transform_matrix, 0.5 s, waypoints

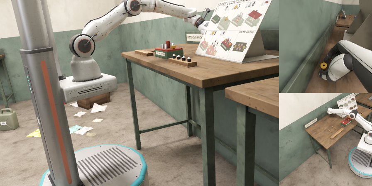R 885 -266 882, 52 -18 -83, -28 -96 3, 25, tips 22 34 177, 22 98 178, 9 62 105, -14 57 94, -30 55 85. Base. Camera -375 -1227 1058, 50 82 -28, 83 -55 -11
matrix: 0.805 -0.283 0.521 0.885 -0.222 -0.959 -0.177 -0.266 0.550 0.027 -0.835 0.882; gripper: 0.025; thumb: 0.022 0.034 0.177; index: 0.022 0.098 0.178; middle: 0.009 0.062 0.105; ring: -0.014 0.057 0.094; little: -0.030 0.055 0.085
base: 0.000 0.000 0.000

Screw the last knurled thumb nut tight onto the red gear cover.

matrix: 0.814 -0.278 0.510 0.885 -0.219 -0.960 -0.173 -0.267 0.537 0.030 -0.843 0.879; gripper: 0.018; thumb: 0.021 0.039 0.177; index: 0.021 0.095 0.178; middle: 0.009 0.062 0.104; little: -0.030 0.055 0.084
